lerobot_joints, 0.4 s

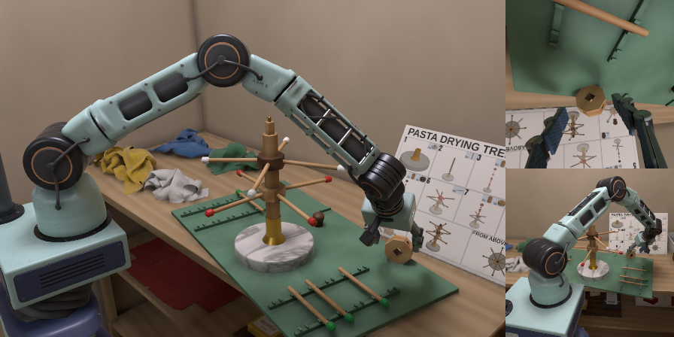R joints 30 59 -15 76 66 51 69, 642 -302 96, 53 28 -80, -47 88 1, 78. Torso joints 396. Base. Camera -174 -966 700, 51 77 -38, 82 -57 -5
{"j1.pos": 30.5, "j2.pos": 58.6, "j3.pos": -14.8, "j4.pos": 75.6, "j5.pos": 66.0, "j6.pos": 51.1, "j7.pos": 69.5, "grip.pos": 56, "t1.pos": 396.3, "forward.pos": 0.0, "left.pos": 0.0, "turn_left.pos": 0.0}

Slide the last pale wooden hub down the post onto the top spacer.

{"j1.pos": 30.9, "j2.pos": 59.3, "j3.pos": -13.9, "j4.pos": 75.5, "j5.pos": 67.0, "j6.pos": 50.6, "j7.pos": 68.1, "grip.pos": 56, "t1.pos": 396.3, "forward.pos": -0.1, "left.pos": 0.1, "turn_left.pos": 0.0}
